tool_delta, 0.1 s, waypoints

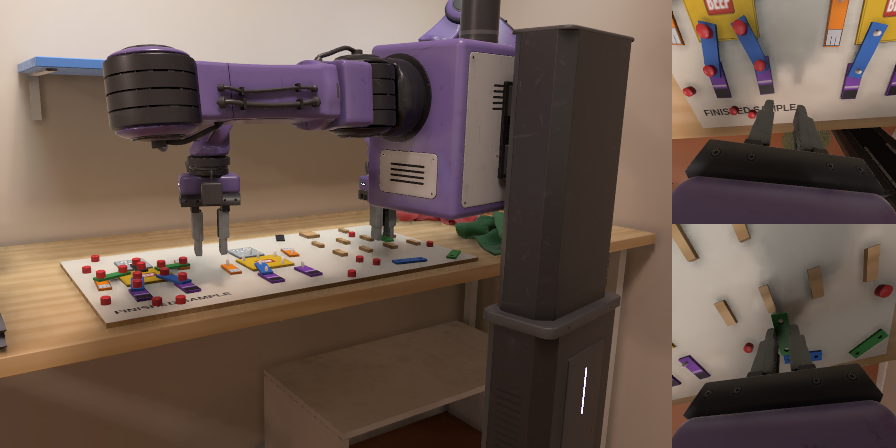R 102 265 1241, 0 100 0, 90 0 44, 19. L -207 236 977, 0 100 0, 95 0 31, 30. Base. Camera 321, 0 19 98, 100 -1 0

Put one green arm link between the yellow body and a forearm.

R506468488500500525481 L501499500499500499500 B501500500
